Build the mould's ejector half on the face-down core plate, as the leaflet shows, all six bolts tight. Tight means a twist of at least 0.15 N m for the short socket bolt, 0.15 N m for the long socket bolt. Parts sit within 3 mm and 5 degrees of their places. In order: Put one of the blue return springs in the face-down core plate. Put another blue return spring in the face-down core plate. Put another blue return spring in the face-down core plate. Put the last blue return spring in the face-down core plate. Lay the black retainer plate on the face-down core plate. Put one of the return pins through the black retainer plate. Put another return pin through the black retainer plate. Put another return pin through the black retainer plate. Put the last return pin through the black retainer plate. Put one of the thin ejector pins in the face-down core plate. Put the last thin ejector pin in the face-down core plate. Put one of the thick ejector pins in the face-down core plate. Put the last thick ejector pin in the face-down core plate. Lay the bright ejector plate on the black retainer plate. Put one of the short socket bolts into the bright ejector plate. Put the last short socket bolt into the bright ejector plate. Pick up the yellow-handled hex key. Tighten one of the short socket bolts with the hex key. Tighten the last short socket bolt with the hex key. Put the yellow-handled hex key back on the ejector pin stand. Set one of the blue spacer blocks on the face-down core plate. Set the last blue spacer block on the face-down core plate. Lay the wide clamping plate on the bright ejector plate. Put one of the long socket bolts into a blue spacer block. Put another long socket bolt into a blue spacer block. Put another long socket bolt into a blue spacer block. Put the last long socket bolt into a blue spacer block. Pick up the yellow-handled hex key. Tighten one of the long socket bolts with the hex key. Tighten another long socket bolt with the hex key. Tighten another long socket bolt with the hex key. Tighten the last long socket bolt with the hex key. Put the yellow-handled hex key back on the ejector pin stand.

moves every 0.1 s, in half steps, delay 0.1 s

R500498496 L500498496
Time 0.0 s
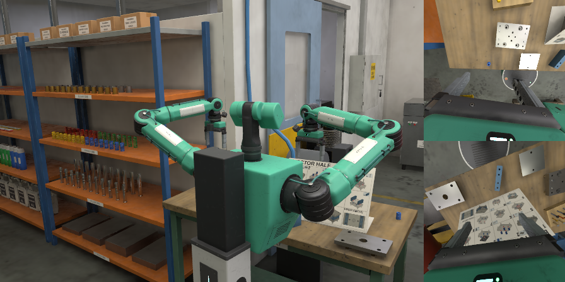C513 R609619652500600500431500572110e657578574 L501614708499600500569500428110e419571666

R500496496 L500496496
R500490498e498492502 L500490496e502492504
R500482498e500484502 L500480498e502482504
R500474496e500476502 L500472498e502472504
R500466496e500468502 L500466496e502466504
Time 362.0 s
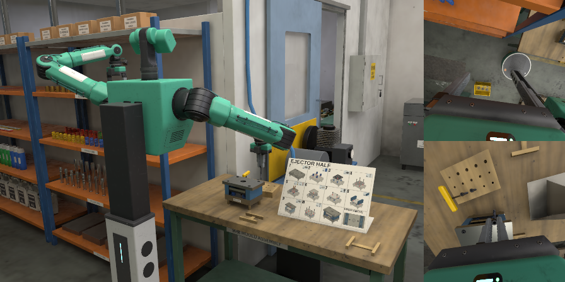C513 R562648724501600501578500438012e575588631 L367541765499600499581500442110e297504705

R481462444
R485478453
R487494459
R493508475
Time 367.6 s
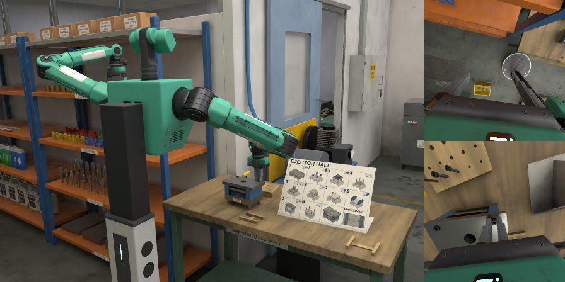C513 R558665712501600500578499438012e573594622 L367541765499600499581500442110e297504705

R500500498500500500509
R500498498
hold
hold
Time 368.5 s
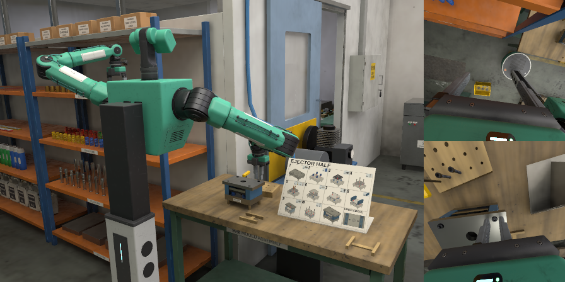C513 R558662713501600500578499437021e574593622 L367541765499600499581500442110e297504705

R506494568
R508516588
R509528596500500502500
R509528594
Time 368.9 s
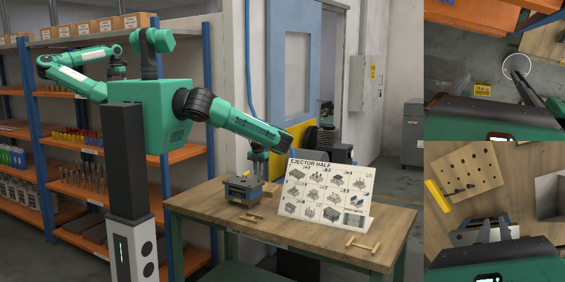C513 R560662729501600499578499438021e570594635 L367541765499600500581501442110e297504705

R507526582
R506522570
R506522554
R505526540
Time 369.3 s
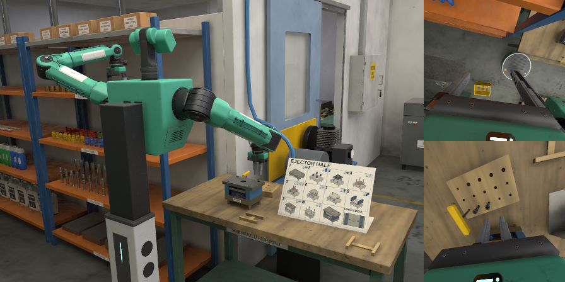C513 R561668747500600499578500437021e561595654 L367541765499600499581500442110e297504705

R505526522
R503520508
R502512500
R500506498
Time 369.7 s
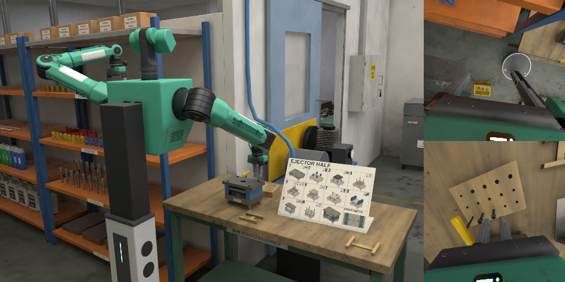C513 R562673751500600499578499437021e556595661 L367541765499600499581500442110e297504705

R500502498
hold
hold
hold
hold
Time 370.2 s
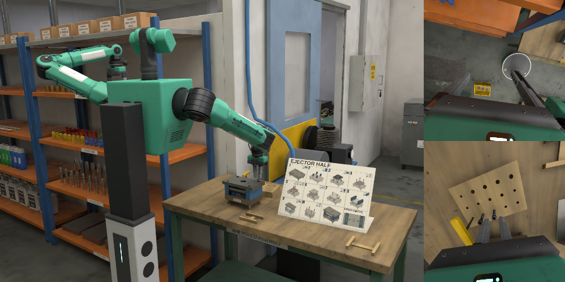C513 R562674752500600500578499438021e555596661 L366541765499600499581500442110e297504705

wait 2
R500508498
R502518498
R500522498
R500516498
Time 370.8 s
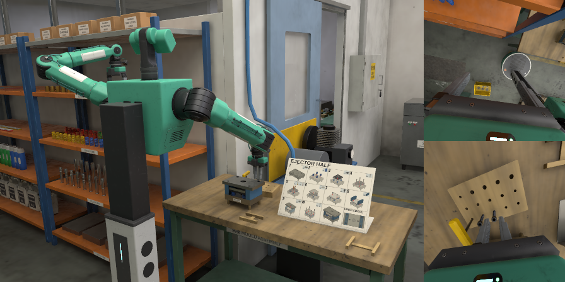C513 R562677751500600499578499437021e554597662 L367541765499600499581500442110e297504705

R500508498
R500502496
hold
hold
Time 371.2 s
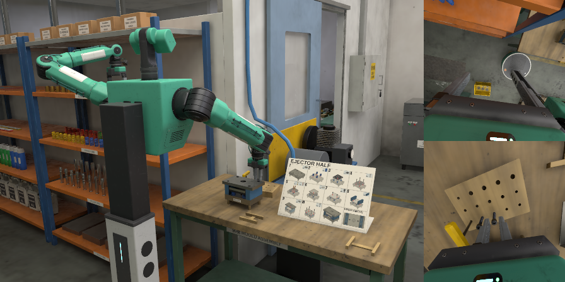C513 R562679752500600500578499438021e553597663 L367541765499600499581500442110e297504705

R500498498500500500479
hold
hold
hold
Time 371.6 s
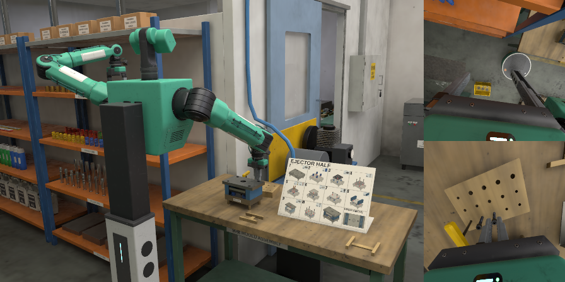C513 R562679752500600499578499438012e553597663 L367541765499600499581500442110e297504705

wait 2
R500484496
R500470496
R502460498
R502456496
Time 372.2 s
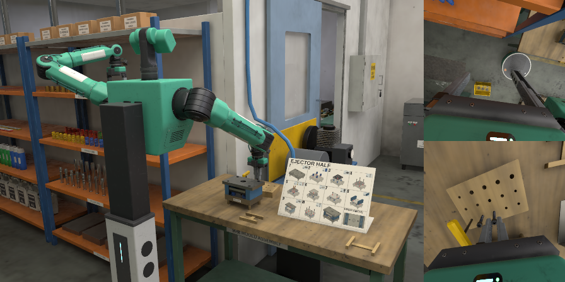C513 R562676752501600500578499438012e555596662 L367541765499600499581500442110e297504705

R502438496
R500422496
R499408494
R496410486
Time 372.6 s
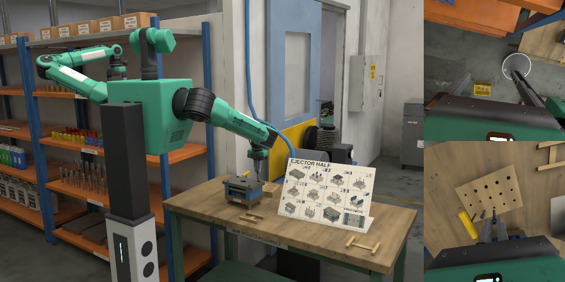C513 R562663751501600500578499437012e559592660 L367541765499600499581500442110e297504705

R487428461
R480452434e532502442
R474474410
R470484399
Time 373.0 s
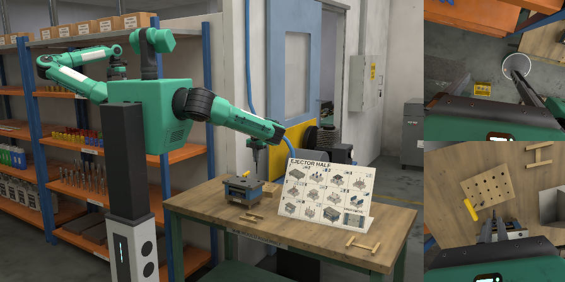C513 R559647744501600500578499437012e567588651 L366541765499600499581500442110e297504705

R467490393
R466490395
R465490393
R468490397
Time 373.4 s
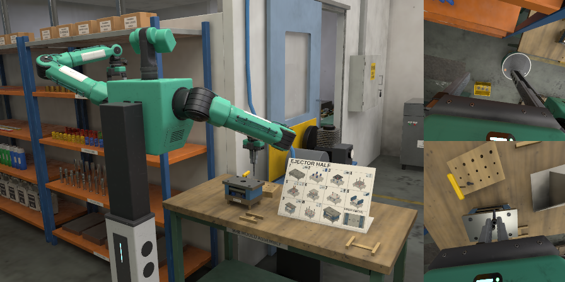C513 R552644723501600500578500437012e573589632 L367541765499600499581500442110e297504705

R471492409
R474494418
R478500432498500500500
R482506450
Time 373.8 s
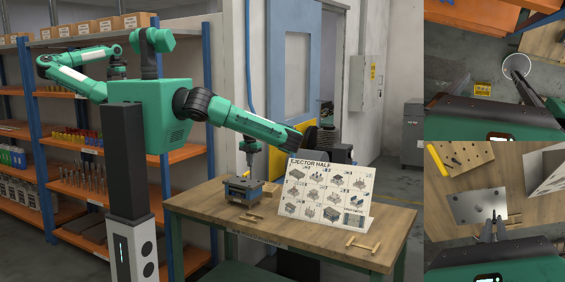C513 R545642701501600500578499437012e577588613 L367541765499600499581500442110e297504705

R490514469
R496518484
R499514494
R500508496
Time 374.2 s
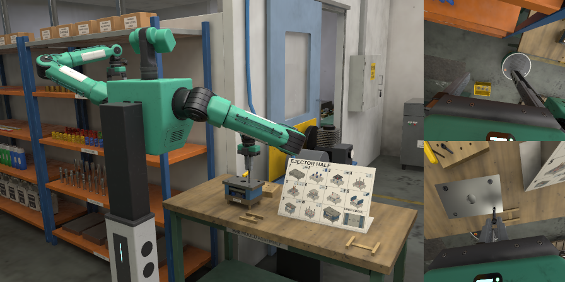C513 R543645696501600499578499437012e577588609 L367541765499600499581500442110e297504706

hold
hold
hold
hold
hold
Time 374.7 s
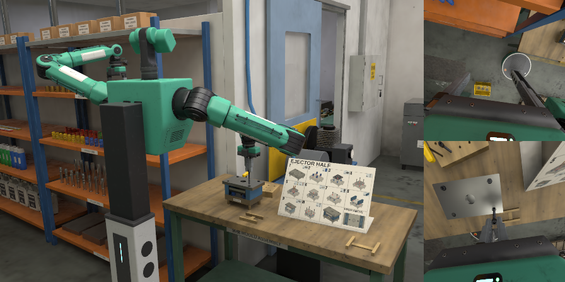C513 R543646695501600499578499437012e577589609 L367541765499600499581500442110e297504706

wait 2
R500500498
R500504498
R500510498500500498500
R500510498
R500508498
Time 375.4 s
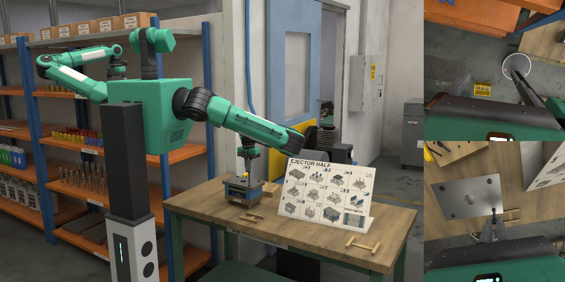C513 R543648696501600499578498437012e577589609 L367541765499600499581500442110e297504706

R500508498
R500510498
R500510498
R500508498
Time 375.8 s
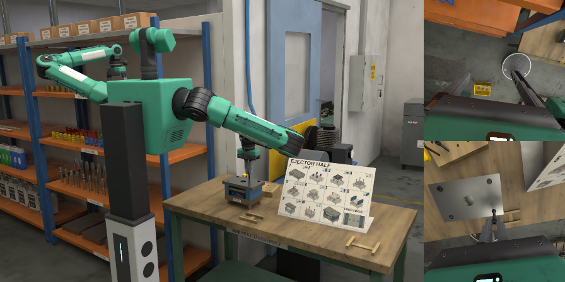C513 R544650696502600499578498437012e576590609 L367541765499600499581500442110e297504706

R500508498
R500510496
R500510496
R500510498
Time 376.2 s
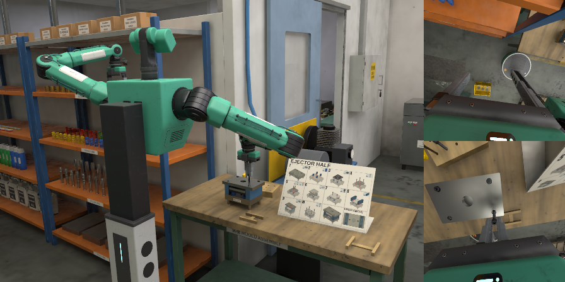C513 R543652695502600499578498437012e576591609 L367541765499600499581500442110e297504706

R500508498
R500508498
R500510498
R500510498
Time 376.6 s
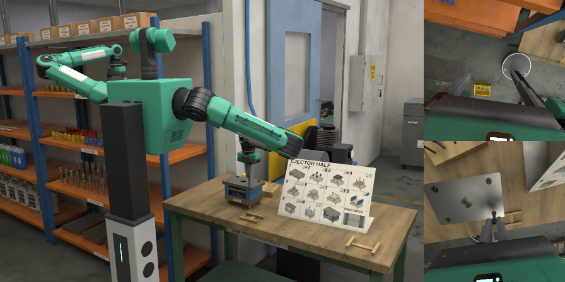C513 R544655696502600499578498437012e575592609 L367541765499600499581500442110e297504706

R500508498
R500508496
R500510496
R500510498
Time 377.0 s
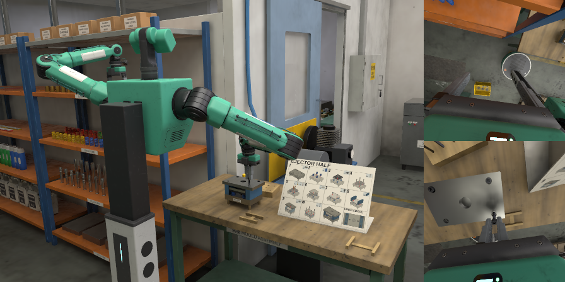C513 R543657695502600499578498438012e575593609 L367541765499600499581500442110e297504706

R500510498
R502508498
R502508498
R500508498
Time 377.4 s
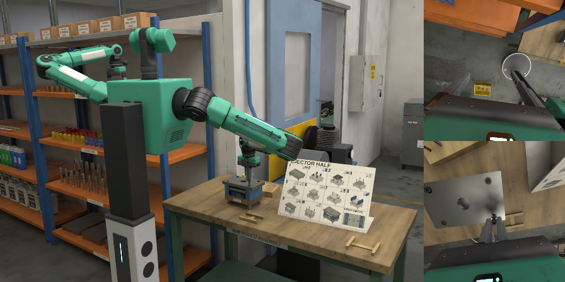C513 R544659696502600499578498437012e574594609 L367541765499600499581500442110e297504706

R500510496
R500510498
R500508498
R500508498
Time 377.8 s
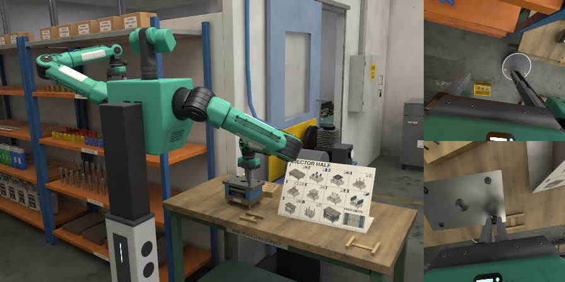C513 R544662696502600499578498438012e574595609 L367541765499600499581500442110e297504706

R500510498
R500510498
R500508498
R500506496
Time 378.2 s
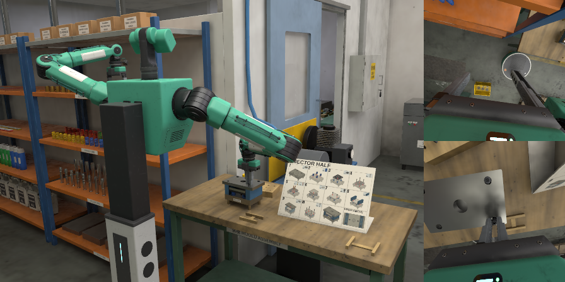C513 R544664696502600499578498437012e573595609 L367541765499600499581500442110e297504706

hold
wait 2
R500500498
hold
R498502498
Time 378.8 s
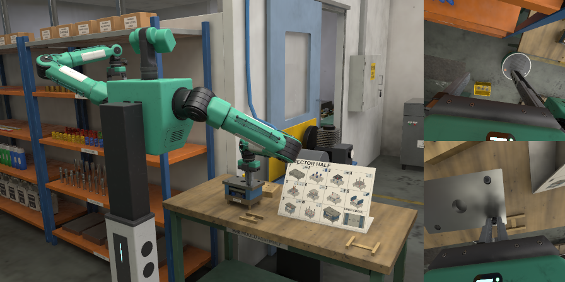C513 R544665695502600499578498437012e573596609 L367541765499600499581500442110e297504706

R498502498
R500502496
R500502496500500500510
R500502498500500500509
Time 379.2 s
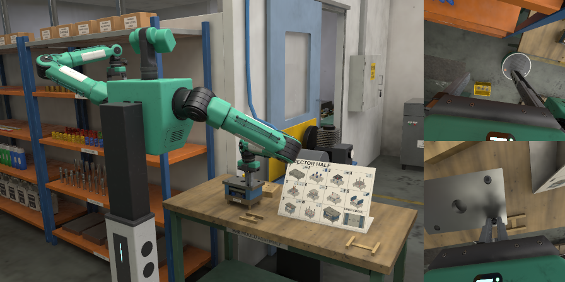C513 R543665695502600499578498438012e573596609 L367541765499600499581500442110e297504706

hold
hold
hold
hold
R500484498
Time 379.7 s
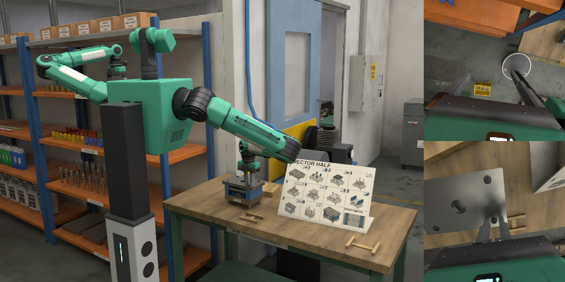C513 R543666695502600499578498438021e573596609 L367541765499600499581500442110e297504706

R500470500
R503460512500492500500
R505462528500482500500
R507478545500472502500
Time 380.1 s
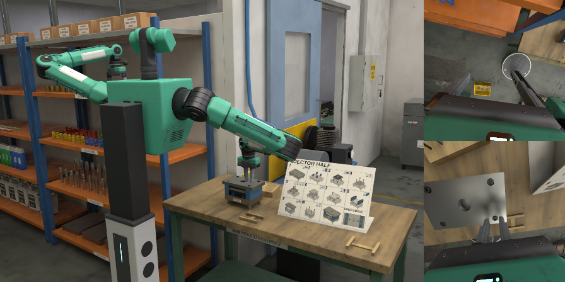C513 R544660698502600499581498441021e574595610 L367541765499600500581500442110e297504706

R508498555500466502500
R511506561500464500500
R511508561500464500500
R511508559500464500500
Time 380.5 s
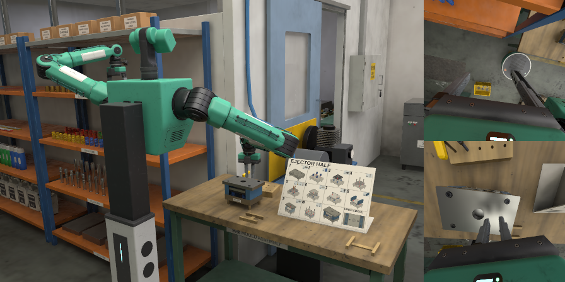C513 R546659710501600499593499463021e573594621 L367541765499600499581500442110e297504706

R511506559502464500500
R509506559502464500500
R509508559502464500500
R509508559502464500500
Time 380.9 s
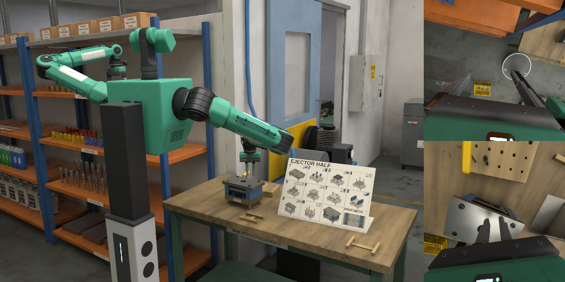C513 R548661724501600499600499490021e571594633 L367541765499600500581500442110e297504705

R511508559500466500500
R511506559500466500500
R511506559502464500500
R511506559502464500500
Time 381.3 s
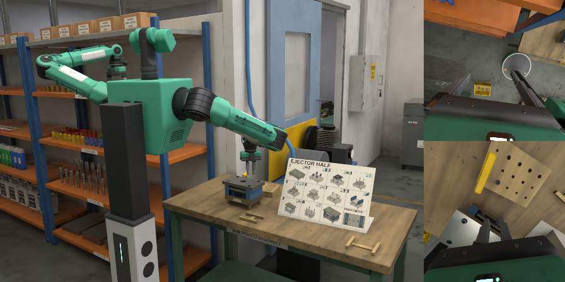C513 R550663737500600499599500517021e567592646 L367541765499600499581500442110e297504705

R511508559502464500500
R509510559502464500500
R508514553502468500500
R507526540502476500500
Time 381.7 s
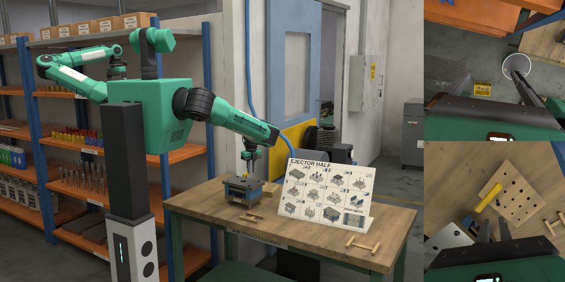C513 R553666751500600499590500543021e560591659 L367541765499600500581500442110e297504705

R505534524500484500500
R503530510
R502518500502498500500
R502510496
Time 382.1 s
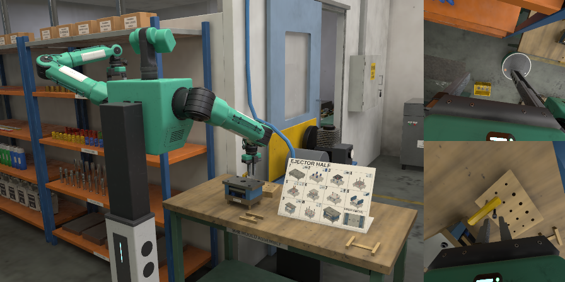C513 R554673756500600499586501552021e554592667 L367541765499600499581500442110e297504705

R500506496
R500502498
hold
R500498498
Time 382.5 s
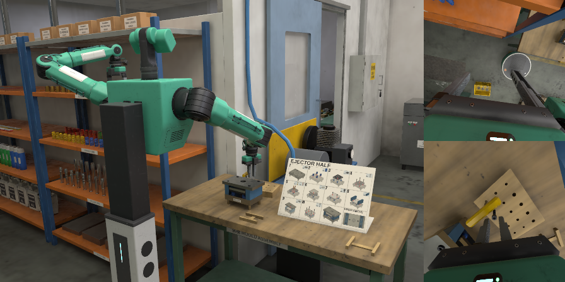C513 R554674756500600500586500552021e553592666 L367541765499600500581500442110e297504705

hold
hold
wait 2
R500508498
R500520498
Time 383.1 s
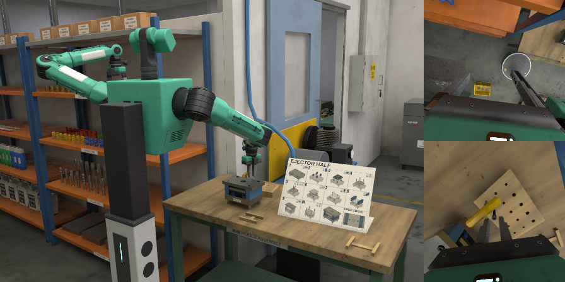C513 R554674756500600500586500552021e553592667 L367541765499600499581500442110e297504705

R498522498
R500516498
hold
R502500496
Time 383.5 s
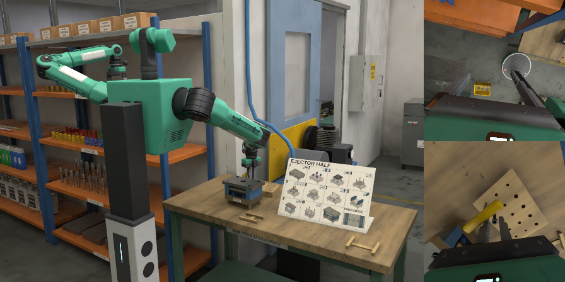C513 R553679756500600500586500552021e551594668 L367541765499600499581500442110e297504705

R502498496500500500479
hold
hold
hold
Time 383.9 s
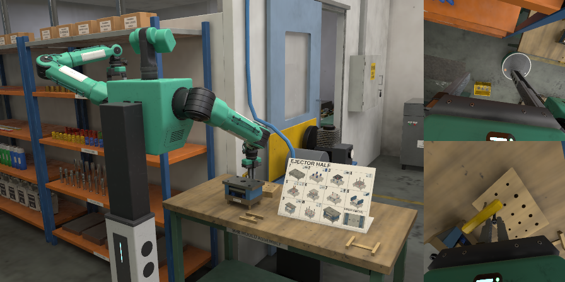C513 R554679756500600499586500552012e551594668 L367541765499600499581500442110e297504705

hold
hold
R500484498
R500470498
R502460496
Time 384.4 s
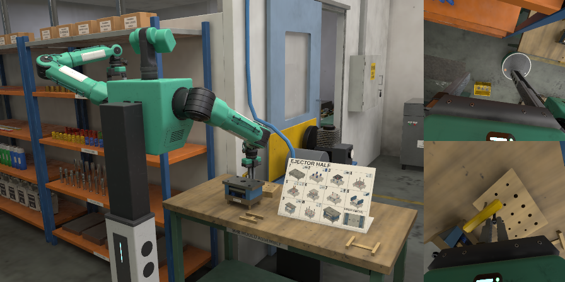C513 R553677756500600499586500552012e551594667 L367541765499600499581500442110e297504705

R500454496
R500442496
R500424496
R500414496
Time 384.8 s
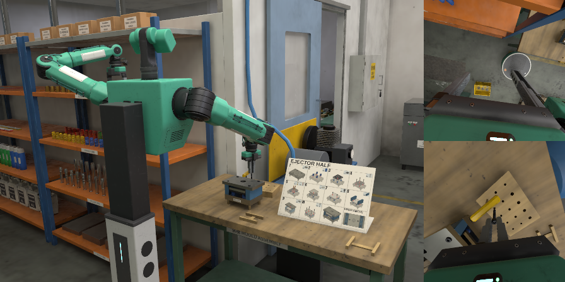C513 R553663756500600500586500552012e557588665 L367541765499600499581500442110e297504705

R497410492
R483420478
R465438460
R449466441
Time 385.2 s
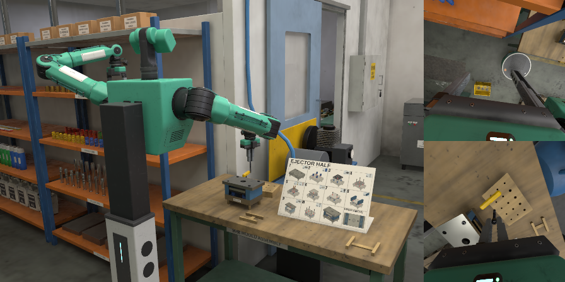C513 R551648753500600500586500552012e562583662 L367541765499600499581500442110e297504705

R438482431
R433492423
R429492422
R431492423
